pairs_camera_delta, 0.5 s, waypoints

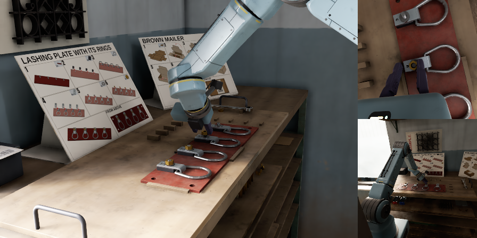R 77 28 1080, 31 60 74, 89 10 -45, 32. Base. Camera 1187, -2 -96 -26

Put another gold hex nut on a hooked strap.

position x=+6 y=+1 z=-1 rotation rx=-2.6 ry=-4.6 rz=-0.2 grip=-1 | base forward=+0 left=+0 turn_left=+0.0
